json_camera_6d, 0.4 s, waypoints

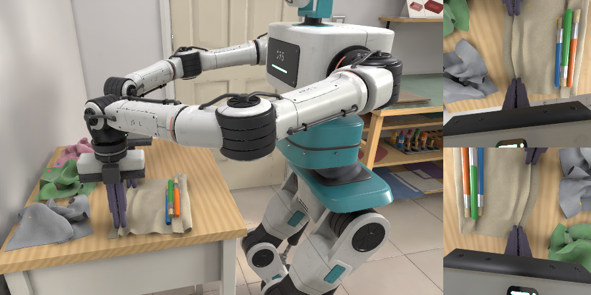R -247 97 890, -1 91 41, -99 5 -12, 2. L -230 167 736, -2 91 41, 98 -7 19, 2. Base. Camera 1270, 0 -91 -41
{"right": {"position": [-0.247, 0.097, 0.890], "rotation": [0.131, 0.408, -0.904, -0.991, 0.047, -0.122], "gripper": 0.002}, "left": {"position": [-0.230, 0.167, 0.736], "rotation": [-0.202, -0.407, 0.891, 0.979, -0.069, 0.191], "gripper": 0.002}, "base": [0.000, 0.000, 0.000]}

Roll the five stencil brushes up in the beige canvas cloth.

{"right": {"position": [-0.243, 0.100, 0.891], "rotation": [0.132, 0.408, -0.903, -0.991, 0.054, -0.120], "gripper": 0.000}, "left": {"position": [-0.226, 0.170, 0.738], "rotation": [-0.203, -0.406, 0.891, 0.979, -0.077, 0.188], "gripper": 0.000}, "base": [0.000, 0.000, 0.000]}
